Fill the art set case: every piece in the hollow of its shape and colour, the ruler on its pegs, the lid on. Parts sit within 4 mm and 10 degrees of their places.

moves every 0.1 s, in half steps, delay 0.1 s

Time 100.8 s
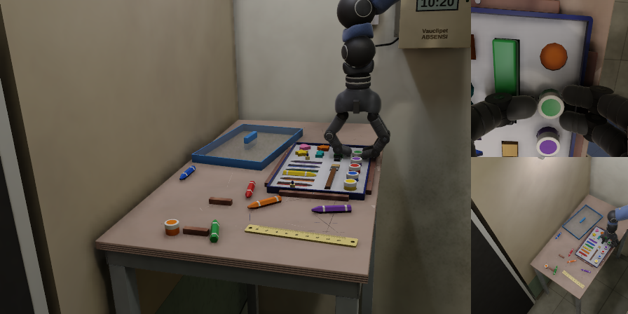C519 R577601553501600500595499470024t500475658i515522661m485522661e662451571

hold
hold
R502492497
R502484497t500501500i500498499m500498499
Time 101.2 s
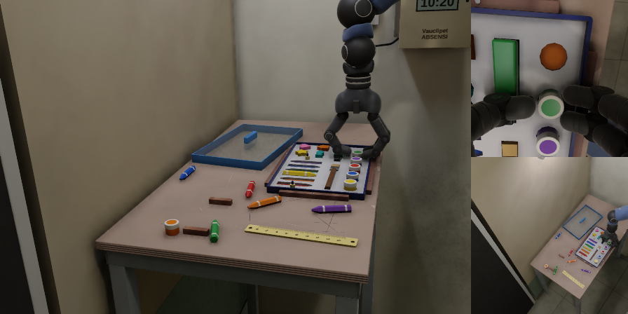C519 R577600553501600500595499470026t500474658i515523661m485522661e662451571

R499474497t500502500
R499464497t500504500i500497499m500497499
R493462491501502498500t500501501i500499500m500499500
R485464482501506498500t500502499i500498499m500498499
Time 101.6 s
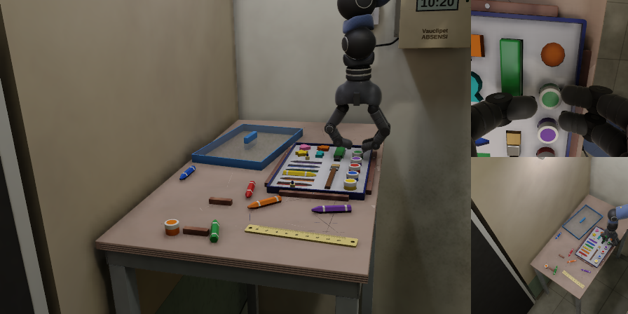C519 R576594552501600500595499469021t500477658i515520660m485520660e665449571

R469474465500512500500t500502500i500499500m500499500e465492500
R453486451500516500500t500501500
R437496437500522500500t500503499i500497499m500497499
R429500425500526500500t500501500i500499500m500499500
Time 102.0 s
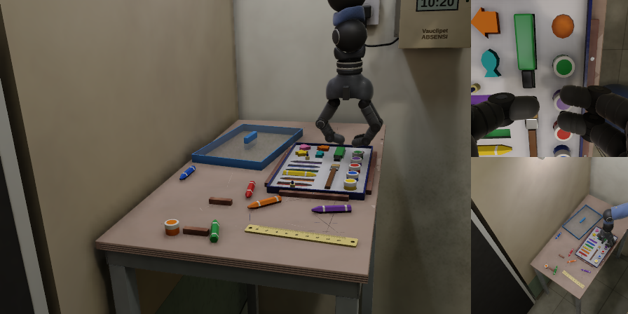C519 R568591544501600500592499460019t500478658i515519660m485519660e658448571

R424496420500528500500i500501501m500501501e404508489
R424496420502528501500m500502501e402506485
R423496419502528501500t500500501e397508481
R423496419500530500500
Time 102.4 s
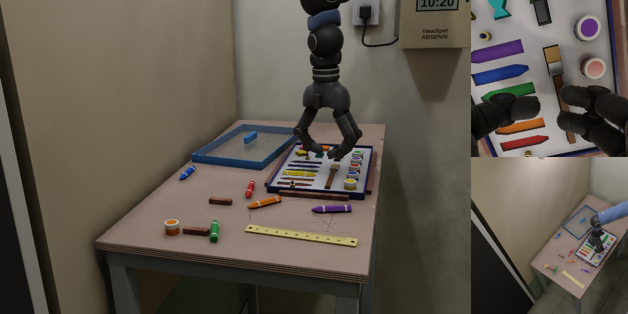C519 R548591525501600500579499439018t500479658i515520660m485519660e630450567

R423496419499530502500
R423496419499528502500
R424504420502528501500e403516463
R420510420502528501500e402518458
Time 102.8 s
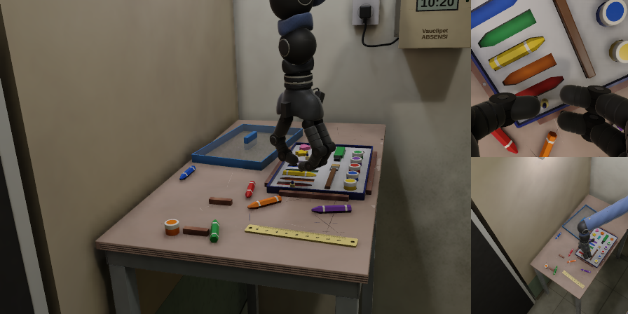C519 R531591507501600500563500422018t500479659i515520660m485520660e608453560

R428518425499526502500e415524459
R438520433499524502500
R454514449501518503500
R469510465502512501500
